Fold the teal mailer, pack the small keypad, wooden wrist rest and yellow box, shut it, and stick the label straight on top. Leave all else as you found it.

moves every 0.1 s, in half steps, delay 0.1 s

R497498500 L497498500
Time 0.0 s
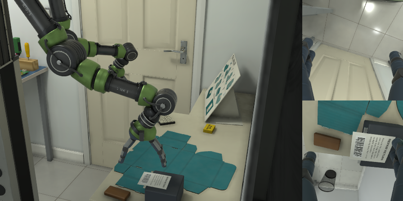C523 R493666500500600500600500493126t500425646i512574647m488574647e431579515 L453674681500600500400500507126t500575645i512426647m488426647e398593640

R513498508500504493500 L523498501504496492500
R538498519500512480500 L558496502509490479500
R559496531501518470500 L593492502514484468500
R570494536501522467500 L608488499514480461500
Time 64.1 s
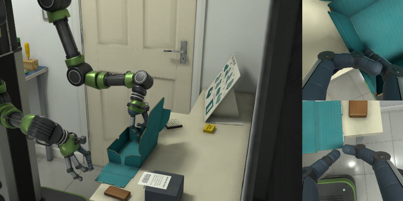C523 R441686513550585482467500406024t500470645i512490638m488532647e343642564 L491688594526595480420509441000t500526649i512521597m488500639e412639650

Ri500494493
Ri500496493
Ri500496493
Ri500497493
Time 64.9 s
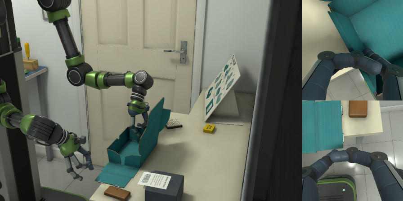C523 R441686513550585483467500406018t500470645i512479619m488531646e343642564 L491688594526595480420509441000t500526649i512521597m488500639e412639650

R505500504i500499493
R536504519495502506500i500499493
R571510533487502512500i500500493
R596516542484504516500i500500493
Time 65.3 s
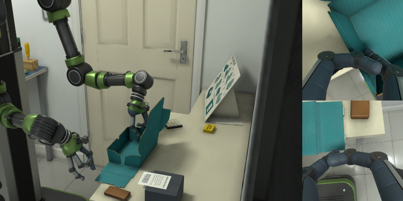C523 R444687514548586481467498406018t500470645i512477610m488531646e343642563 L491688594526595480420509441000t500526649i512521597m488500639e412639650

R604522541483502514500i500500493
R588528533488502511500i500500493
R565536525490502507500i500501493
R537542513
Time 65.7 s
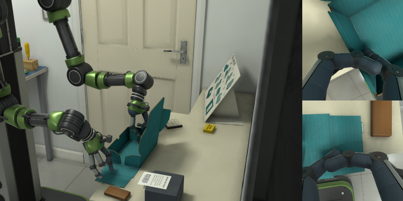C523 R460691520540587472466486407018t500470645i512478601m488531646e352643556 L491688594526595480420509441000t500526649i512521597m488500639e412639650

R516544506
R502532496 L500498510
R495528486t500495502 L506500518
R492526479498500504500t500491504 L511502526
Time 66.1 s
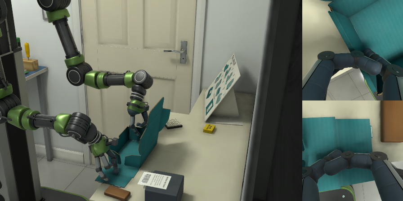C523 R463695522541587472466486407015t500473643i512478598m488531646e355643554 L491688594526594479420509441000t500527649i512521597m488502638e411638650

R491526477t500490505 L514502529m500510492
R492528481t500493505 Lt500484497m500506495
Rt500497504 Lt500483497m500506494
R499532496t500503503 L501504509m500506494
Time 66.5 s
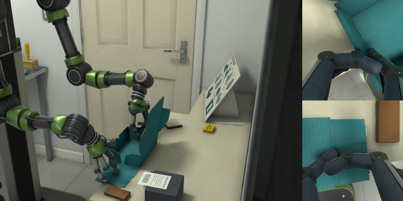C523 R462694519542587474466488407024t500463647i512478598m488531646e356643554 L492687596526594478420509440001t500534650i512521597m488510632e412638650

R502534503t500510501 L501504502m500506494
Rt500515498 L500504500m500507493
Rt500515496
Rt500512495
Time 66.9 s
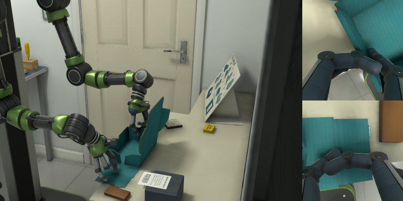C523 R463695521542587475467489406017t500471646i512478598m488531646e356643554 L492688596526594479420509440002t500534650i512521597m488510631e412639650

Rt500508496
Rt500504498
Rt500502501m500500501 L501502504504500499500
Rt500500504
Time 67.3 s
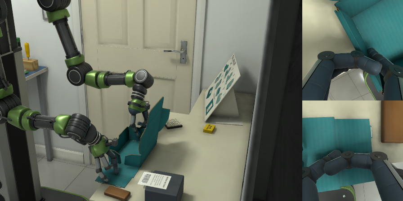C523 R464695521541587473466487407016t500472642i512478598m488530646e356643554 L492688596526594479420508440001t500534650i512521597m488510631e412639650

Rt500500505m500502502
Rt500503505m500502502
Rt500502505m500501500 Lt500489495m500492507
Rt500500504m500499499 Lm500482510
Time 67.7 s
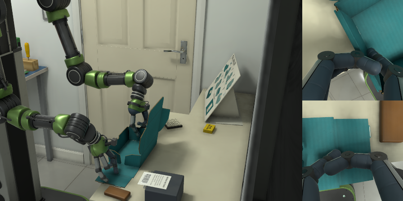C523 R463695521541587474466488407018t500471646i512478598m488532648e356643554 L491688596526594479421509440001t500533650i512521597m488509631e412639650

Rt500498503 L504504505t500488495m500482510
Rt500497501 Lt500482494m500481509
Rt500497499 Lt500477492m500480507
Rt500497496 Lt500472491m500479506
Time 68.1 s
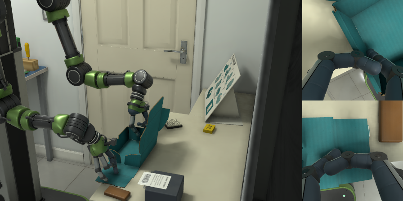C523 R463694521542587474467488406018t500469647i512478598m488531647e356643554 L491688595527594480420509440009t500531647i512521597m488488644e411639650

Rt500498495 Lt500471490m500479504
Rt500499496 Lt500471489m500478502
Rt500502500 Lt500472489i500501500m500478501
Rt500504502m500502501 Lt500472488m500478499
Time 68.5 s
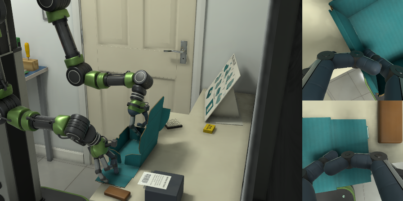C523 R463695520541587473466487407022t500466641i512478598m488530646e356643554 L491688595526594480420509440017t500526646i512521598m488462649e411639650

Rm500502502 Lt500472488i500503499m500478497
Rm500502502 Lm500478496
Li500503499m500482496
Rm500501502 Lm500487497
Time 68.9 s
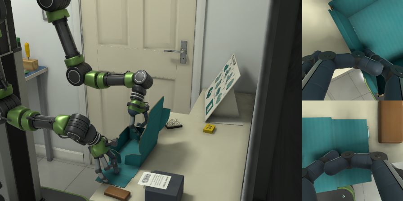C523 R463695520541587473466487407021t500467642i512478598m488531647e356643554 L491688595526594479420509440029t500525646i512523596m488436646e411639650

hold
L505500506512502496500
L501502494526502491500
L498504484538502488500t500497500i500496502m500493498
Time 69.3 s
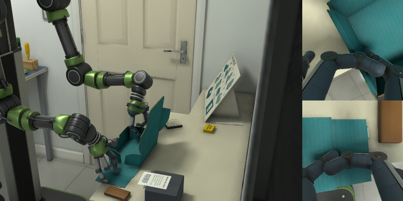C523 R463695520541587472466486407021t500467643i512478598m488531648e356643554 L491688594527595482420512441031t500523645i512524596m488427644e411639650

Rm500499498 L498506480546502485500i500494503
Rm500499498 L498508480547502483500t500503503i500497502m500493498
Rm500497497 L496514478547502483500t500502502i500500501m500494498
Rm500495497 L498516480547500483500t500503502i500501499m500494498
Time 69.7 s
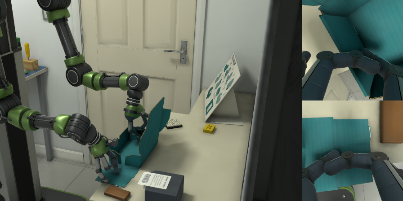C523 R464695521541587473466487407020t500469642i512478598m488534647e356643554 L490689592535593506422533447035t500522646i512520598m488419642e412638645

Rm500492497 L498518480547500483500t500503501i500501499m500494498
Rm500490497 L499514486543500484500t500502500
R494524492m500487498 L503510493537500486500t500501498
Rm500486499 L506504505527500490500t500500497
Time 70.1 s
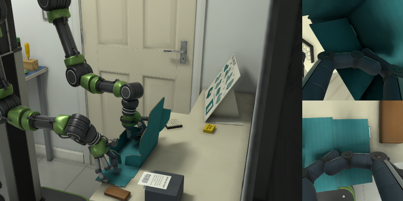C523 R463695521541587473466487407021t500468642i512478598m488533646e356643554 L490692589544585530426553459040t500523647i512521597m488412640e414635637

R494524492 L508498514520500493500t500499497
R494526492 L509496523512500496500t500498498
R494526492 L510496525t500495500
L508498521t500493501
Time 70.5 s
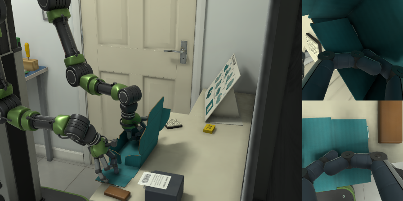C523 R463695520541587473466487407022t500466642i512478598m488530647e356643554 L491691592547579539428560465041t500524644i512521597m488412640e415634634

L506500515t500491502
R494526495 L507502513492500503500t500487501
R496526498 L505506514480500507500t500484499
R497526502 L507506517469500512500t500481496
